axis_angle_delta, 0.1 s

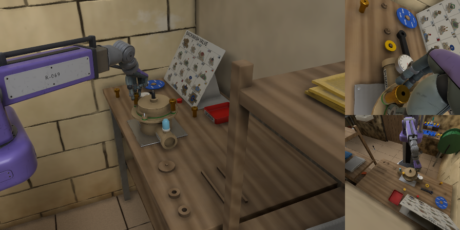R 598 228 146, -8 -8 -99, 76 64 -11, 33, tips 15 23 122, 23 72 123, 6 72 123, -8 32 78, -18 32 70. Base. Camera 89 -831 694, 48 73 -49, 83 -56 -4

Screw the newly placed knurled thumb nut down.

position: 0.1 0.0 0.0; rotation: 0.03 0.00 1.00 31.5; gripper: 3.3; thumb: 0.0 0.0 0.0; index: 0.0 0.0 0.0; middle: 0.0 0.0 0.0; ring: 0.0 0.0 -0.1; little: 0.0 0.0 0.0
base: 0.0 0.0 0.0
